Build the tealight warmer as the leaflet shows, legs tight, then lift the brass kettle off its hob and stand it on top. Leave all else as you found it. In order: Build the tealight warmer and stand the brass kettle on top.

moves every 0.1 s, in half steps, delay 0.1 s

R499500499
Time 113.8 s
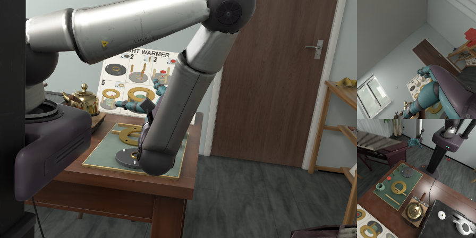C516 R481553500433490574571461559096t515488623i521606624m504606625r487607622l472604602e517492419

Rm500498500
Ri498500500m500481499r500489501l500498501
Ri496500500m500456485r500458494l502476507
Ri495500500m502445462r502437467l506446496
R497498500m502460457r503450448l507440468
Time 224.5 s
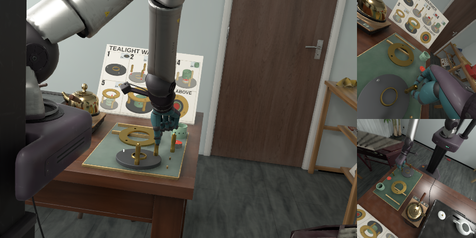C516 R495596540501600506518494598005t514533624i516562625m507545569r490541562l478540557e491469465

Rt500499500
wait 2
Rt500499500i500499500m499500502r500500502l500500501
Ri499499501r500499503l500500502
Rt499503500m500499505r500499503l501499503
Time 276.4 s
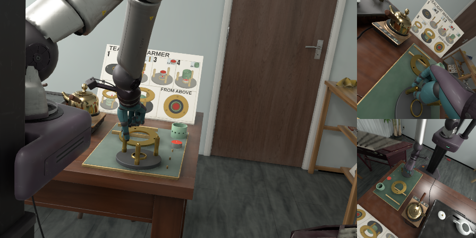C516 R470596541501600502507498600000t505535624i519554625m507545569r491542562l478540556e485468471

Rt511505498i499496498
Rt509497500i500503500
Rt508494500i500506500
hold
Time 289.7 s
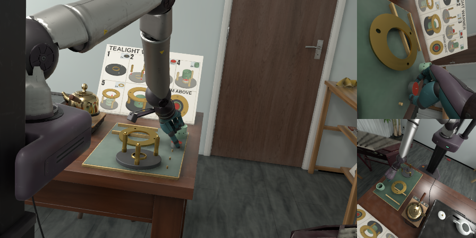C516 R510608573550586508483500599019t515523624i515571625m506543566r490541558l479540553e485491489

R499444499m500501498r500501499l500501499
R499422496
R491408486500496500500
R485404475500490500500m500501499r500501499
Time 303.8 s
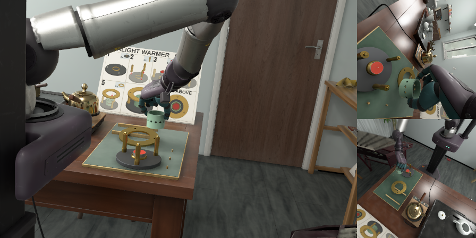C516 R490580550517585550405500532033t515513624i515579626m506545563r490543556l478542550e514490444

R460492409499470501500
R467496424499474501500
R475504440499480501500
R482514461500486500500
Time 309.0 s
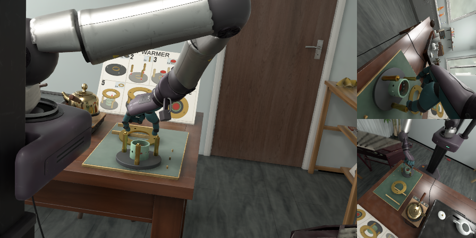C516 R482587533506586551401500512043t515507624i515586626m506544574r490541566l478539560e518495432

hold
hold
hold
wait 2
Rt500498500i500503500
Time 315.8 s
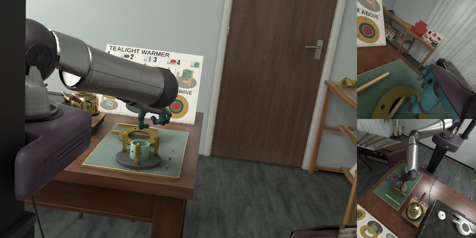C516 R492602583521596518595475520025t517519606i516575607m506544574r490540566l479539560e492545486

R500538497
R500528497
R499522499500500500500
R500512500
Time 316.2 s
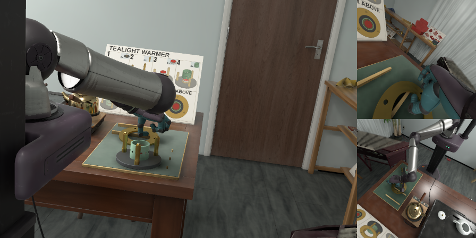C516 R492609583520596518595477520025t517519606i516575607m506544574r490540566l479539560e491549486

hold
hold
R500500497
hold
hold
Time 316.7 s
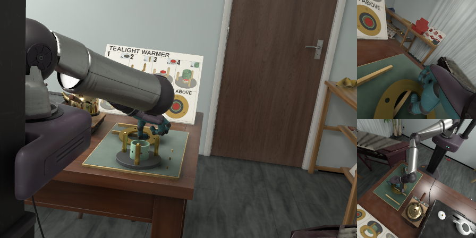C516 R492611583520596518595476520025t517519606i516575607m506544574r490540566l479539560e490550486

hold
Rt500504500i500495500
hold
Ri500495500
Ri500495500
Rt500503500i500495500
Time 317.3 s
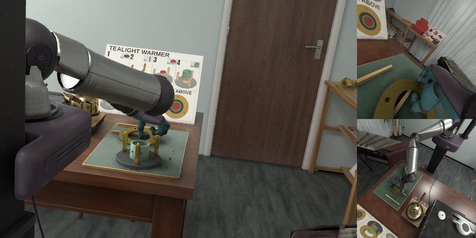C516 R492611583520596518595476520019t517523606i517570607m506544574r490540566l479539560e491550486

Ri501495500
Rt501503500i501495500
Rt501503500i500501500
Rt500502499i500497498
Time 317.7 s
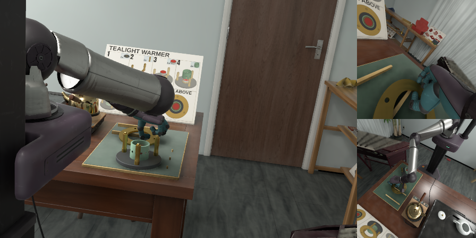C516 R492611583520596518595476520013t517526606i518565608m506544574r490540566l479539560e491550486

Rt500503499i500496498m500500499r500501498l500501499
Ri501495499m500500498l500501498
Rt500503499i501494499m500500497r500500498
Rt500504498i501494498m500500497r500500497l500500498
Ri501493497m500500497l500500498
Rt500505498i501492497r500501498
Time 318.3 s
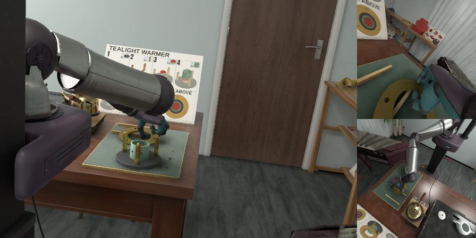C516 R492611583520596518595476520012t517527606i518565608m506544570r490540563l479540557e491550486

Rr500501498l500500499
Rt501506497i502491496m500500499
hold
Rt501507497i502490496
Rl501501499
Rt500508496i501489495
hold
Rt501509496i502488494m500500499r500500499
hold
Rt501511496i503486494l500500499
hold
Rt501512495i503485493m500500499r500500499
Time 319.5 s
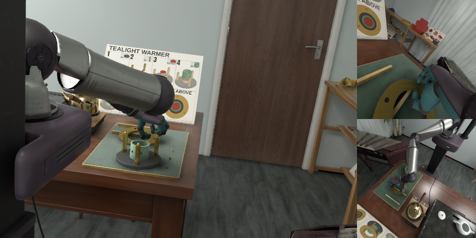C516 R492611583521596518595476520011t517528606i518565608m506544567r490541560l479541554e491550486

hold
Rt501513494i502485492l500500499
hold
Rt501514493i502484491m500501499r500501499
hold
Rt501516493i502482491m500501499
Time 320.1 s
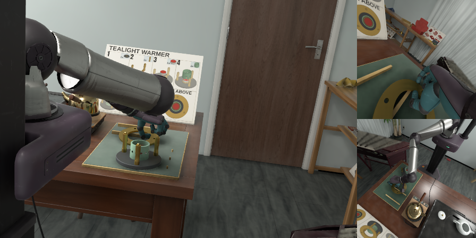C516 R492611583521596518595476520011t517528606i519565608m506544566r490542559l478541553e490550486

hold
Rt501517492i502481490m500500499r500500499l500501499
hold
Rt502518491i503480488m500500499
hold
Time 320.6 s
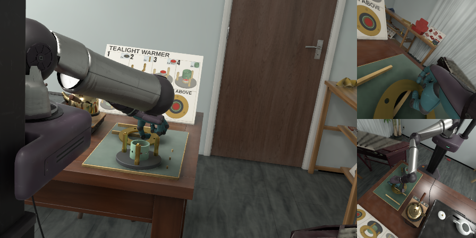C516 R492611583521596518595476520012t516528606i517565608m506545565r490542558l478541552e490550486

Rt503519491m500500499r499501499
hold
R500498497t503520490i504479487m500500499l500500499
R500492497
R500484497
R500474500497500503500t502519491i503480488m500500499r500500499
R500464500493500504500t501515492i501483490
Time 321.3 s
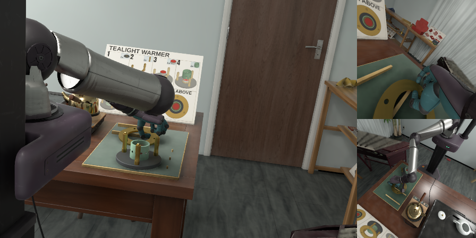C516 R492610583521596518595476520012t517528607i519564608m506545563r489543557l478542551e491549486

R501460501487500507500t503518491i503482489
R501462501483500509500t502521488i504480488
R501462501479500510500t502522487
R501462501478500512500i504480488
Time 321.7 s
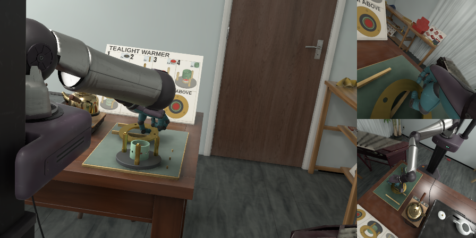C516 R492606583519597514595478521012t518527608i518564608m506545563r490543556l478541551e491546487

R501466501479500510500
R501470501482500510500
R500476500486500509500
R500480500487500507500
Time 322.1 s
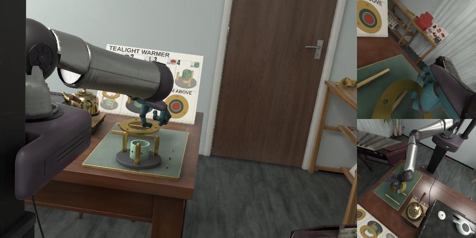C516 R492601583514599501596487523012t518527608i519564608m506545563r490543556l478541551e489542490

R499484499
hold
hold
R500496497500500503500
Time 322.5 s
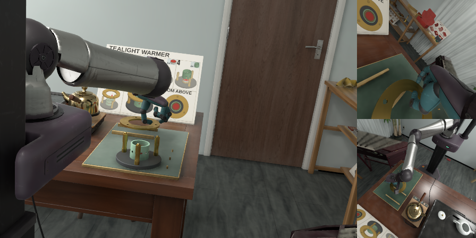C516 R492599583511599496597490524012t518527608i519564608m506545563r490543556l478541551e488540492

hold
hold
hold
hold
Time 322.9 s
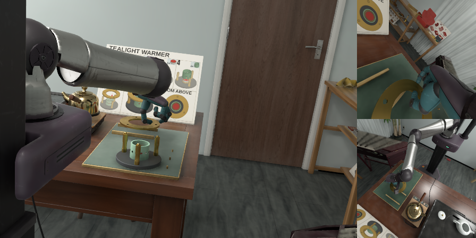C516 R492599583511599496597491524012t518527608i519564608m506545563r490543556l478541551e488540492

R499484499
R500472497e501494501
R500456494e506490500
R500446489499498501500
R499450472499488501500
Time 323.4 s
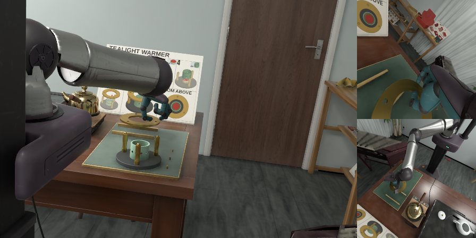C516 R492595583511599496597491524012t518527608i519564608m506545563r490543556l478541551e488539492

R500462453501476501500
R501478432501464501500
R501488415501458501500
R498492407500454503500e586508394
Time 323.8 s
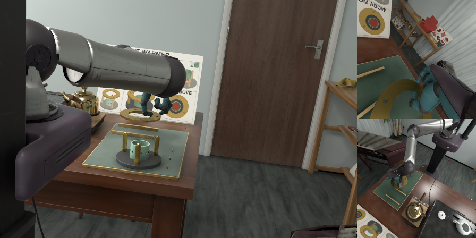C516 R492590576512599498593490536012t518527608i519564608m506545563r490543556l478541551e496537485

R498494404500452503500t502522486i503480489e578508390
R498496407500454503500e569506391
R498496412499456501500e559502396
R497496419499460501500e548500404
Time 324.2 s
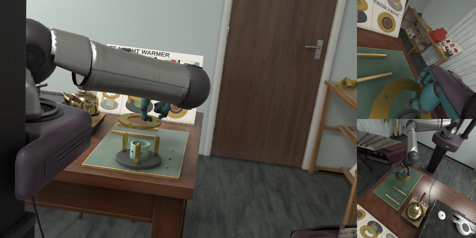C516 R492589562512599502581490558012t519527608i518564608m506545563r490543556l478541551e509538468

R497496425499464501500e539500410
R497496434500468503500
R497496442500472503500
R498496451500476503500
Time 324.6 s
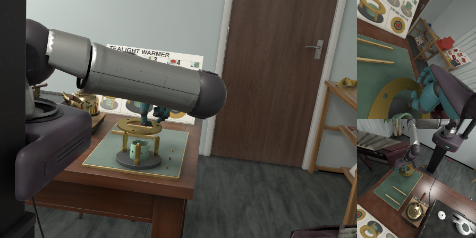C516 R492589550511599504568489573012t519528608i518564608m506545563r490543556l478541551e516538453

R498498459499480501500
R499504472499486501500
R500510483
Rt499522486
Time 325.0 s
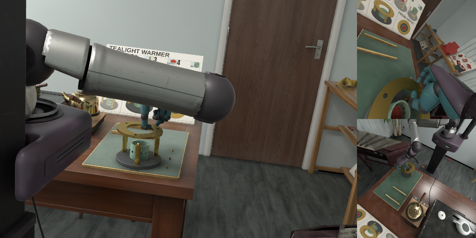C516 R492590544511599505559489580012t519528608i518564608m506545563r490543556l478541551e519538444

R499504496
hold
hold
hold
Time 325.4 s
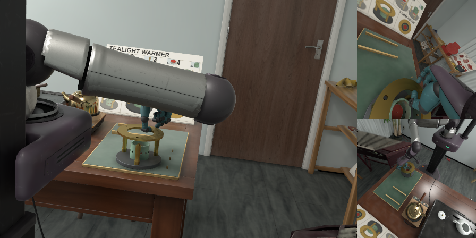C516 R492591544510599505559490580012t518528608i517564608m506545563r490543556l478541551e519538442

R499500499499496499500
R496504499499490499500e500506494
R496506499499488499500
R496506499500488500500
hold
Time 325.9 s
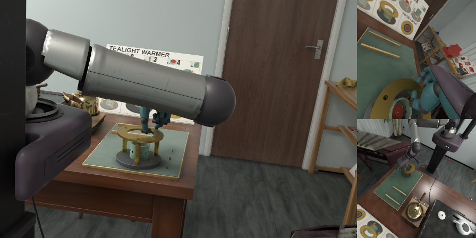C516 R491592544511599505555489583012t518528608i517564608m506545563r490543556l478541551e519539442

hold
hold
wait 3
R499498499
R499500499
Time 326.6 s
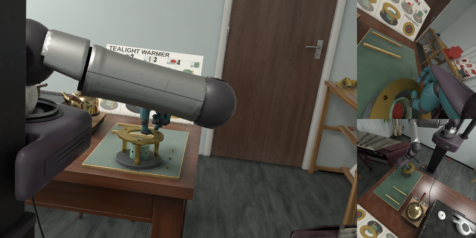C516 R491593544511599506553489584012t518528608i517564608m506545563r490543556l478541551e520539441

R499502499
R497502497
R497504497t499522485
R497504497
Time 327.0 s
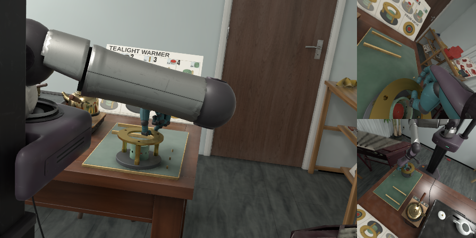C516 R491594544511599506553489584012t518528608i517564608m506545563r490543556l478541551e519540441

R499504499
hold
hold
R500498497
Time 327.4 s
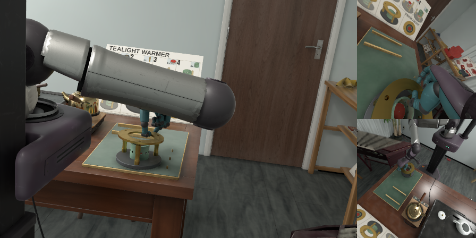C516 R491595544511599506553489584011t517529607i517565609m506545563r490543556l478541551e519540441

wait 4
R500498497
hold
hold
R500492497
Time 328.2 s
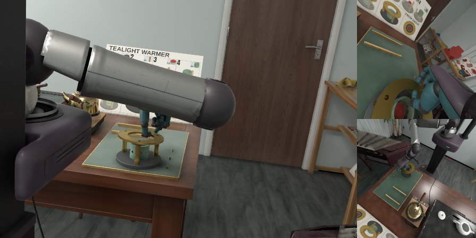C516 R491595544511599506553489584011t517529607i517565609m506545563r490543556l478541551e519540440

R500486497
R500480497
R499478499
hold
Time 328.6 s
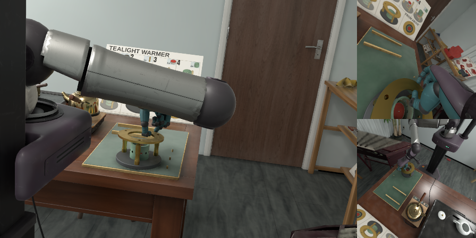C516 R491594544511599506553489584011t517529607i517565609m506545563r490543556l478541551e520539440

hold
hold
hold
hold
hold
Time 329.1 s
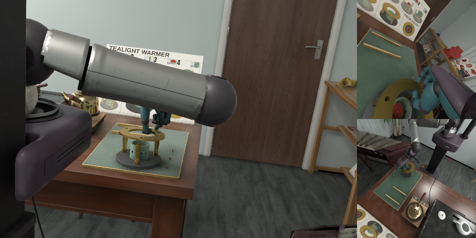C516 R491593544511599506553489584011t517529607i517565609m506545563r490543556l478541551e520538440

hold
hold
R499494499
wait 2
R497498497503502497500
R496500496508506497500e497518497
R494500497511506497500
R494498497511506497500
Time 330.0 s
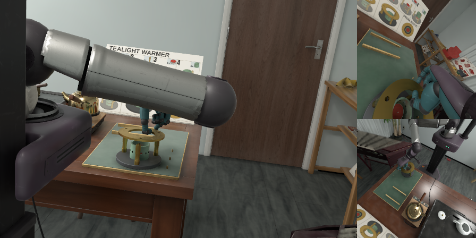C516 R491593544512599508554487583011t517529607i517565609m506545563r490543556l478541551e520539440

R497498497507504498500
hold
hold
hold
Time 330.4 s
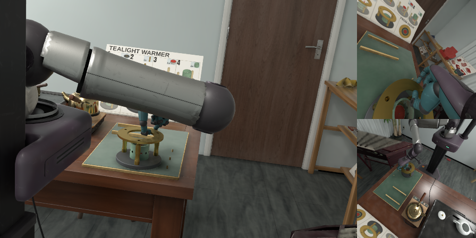C516 R491593544514598513556481581011t517529607i517565609m506545563r490543556l478541551e519542439

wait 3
R499498499
R499500499
R499502499
R499504499
R499504499
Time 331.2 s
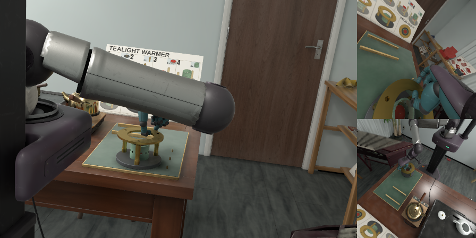C516 R491594544514598513556481581011t517529607i517565609m506545563r490543556l478541551e519542439

R499504499
R499502499
hold
hold
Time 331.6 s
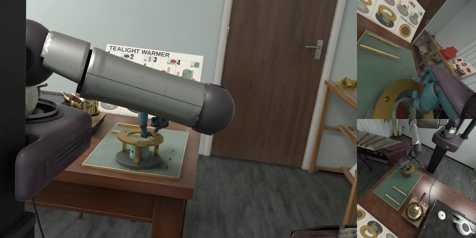C516 R491595544514598513556481581011t517529607i517565609m506545563r490543556l478541551e519542439

hold
R500500497501502501500t500517491i503483491
Rt500506497i501494498
Rt500499500i500501500
Rt500497500i500503500
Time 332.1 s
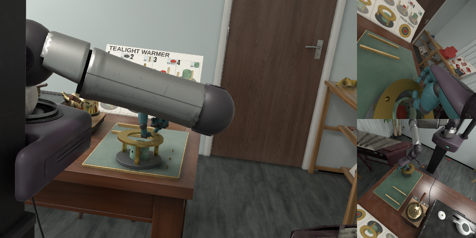C516 R491595544514598514556481581011t516529607i517565609m506545563r490543556l478541551e519543439

R499500499t500495501i500505500
Rt499489500i499511499m500499505r500498503l501499504
Rt500491500i499508499m500499506r500498507l500499503
Rt500496499i499504499m500500506r500500505l501498506
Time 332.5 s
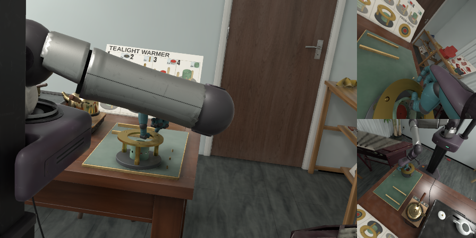C516 R491595544514598514557481580020t516522608i517571609m506544564r490542557l478541552e519543439

Rm500500506r500500502l500500503
Rt500501499m500500505r500500502l500500503
Rm500500504l500500502
Rm500500502r500500502
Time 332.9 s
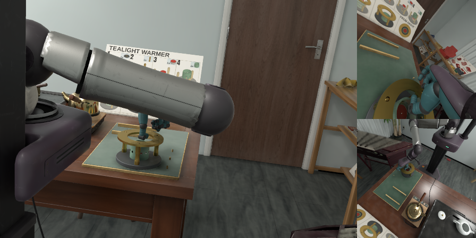C516 R491595544514598513557481580026t516518607i516576608m506544572r490541562l478540557e519543439

Rr500500502l501500501
Rl501500501
hold
Rr500499501
hold
R499496499
R499482499
R499464499e504484499
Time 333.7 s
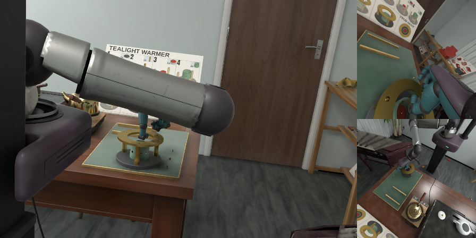C516 R491595544514598513557481580026t516519607i516576608m506544574r490540566l479540559e519543439

R499446499e504478501
R500436497e504468504
R499436499e506468503
R499446499e504472504
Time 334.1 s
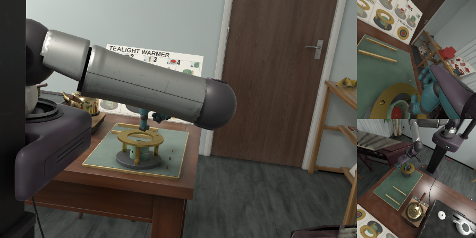C516 R491587544514598514557481580026t516519607i516576608m506544574r490540566l479540559e520540439

R499462499e503482503
hold
hold
hold
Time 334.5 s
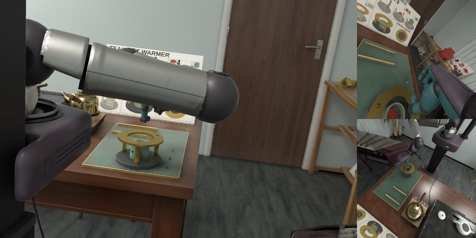C516 R491582544514598514557481580026t516519607i516576608m506544574r490540566l479540559e520536440

hold
hold
Rt510507503i500506502m500500505r500500502
Rt535523502i501532507m498510532r500500517l500499506
Rt548543492i503550501m497553551r497527548l497507529
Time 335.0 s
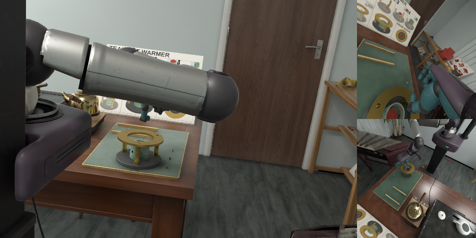C516 R491581544514598513557481580024t522522609i516580610m506543578r490540567l479539560e520536440

Rt540557476i509554487m498597528r493578545l487541544
Rt511560467m500596493r493597514l480577521
Rt490545472i507516489r496575483l484569499
Rt490523484i503503497m501514489r500528485l494533489
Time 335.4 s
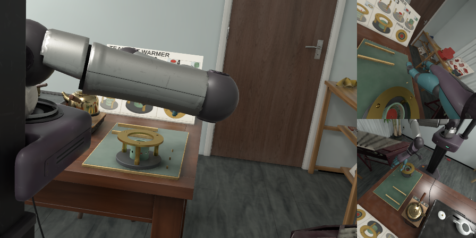C516 R491582544514598513557481580038t570588583i524639601m504643611r483625613l462597602e520536440

Rt495507495i501492506m500497502l499508495
Rt501499501i499469514m500478513r501489508l501500500
Rt501496504i498451508m500456512r502468512l504486506
Rt501496504i498455498m501446502r503451505l507467506
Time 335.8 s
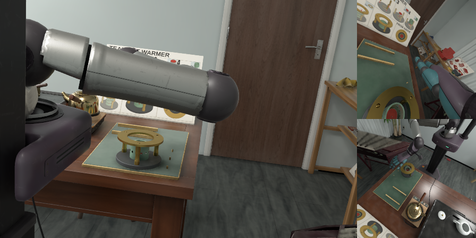C516 R491582544514598513557481580018t561602574i525628609m504642611r483636605l460615593e520536440

Rt503496503m501459493r503454495l507460498
Rr501474493
Rt502498502i500495497
Rr500497498l501496497
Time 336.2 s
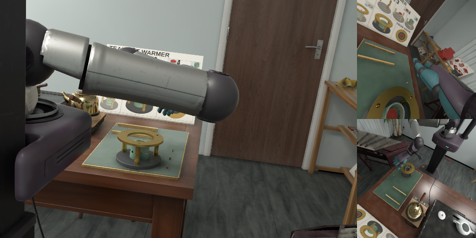C516 R491582544514598513557481580000t564597579i523583607m505585612r487581608l468572594e520536440

hold
R497498503501498499500l500498498
R493498510503496500500
R488496524507492501500
R481494540511488503500e496494518
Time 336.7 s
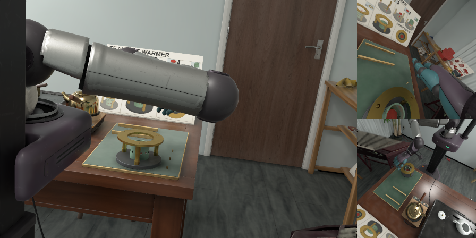C516 R491581545514598514556481581000t565596580i523580605m505584611r487579606l468569591e520536440

R474492559516484504500e495488528
R465490574521480504500e494486535
R455486587524474504500e492488540
R444482596527468507500e488488547
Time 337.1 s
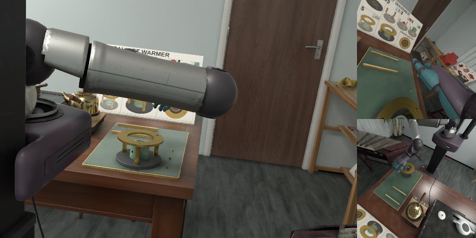C516 R487581553511597522550476583000t564596580i523580605m505584611r487579606l468568591e520535444

R431478603530462506500e485486553
R419474608533458509500e483482558
R406470609534452508500e480482561
R393468605533446509500e476482566
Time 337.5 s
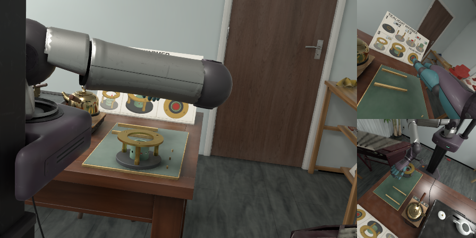C516 R477578570502593537535464587000t564596580i523580605m505584611r487579606l468568591e518532452

R382466597533442509500e472484567
R370464586533436509500e466482573
R363466571530432509500e463480573
R357470554526428508500e460484570
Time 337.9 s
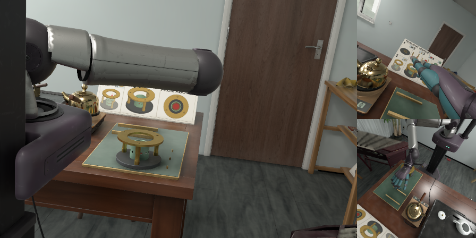C516 R459572587484585551511450586000t564596580i524580605m505584611r487579606l468568591e513528463

R358474538523426505500e455482573
R367480522517426502500e453480569
R383496509513426498500e450480569
R399506495507428493500e449480565
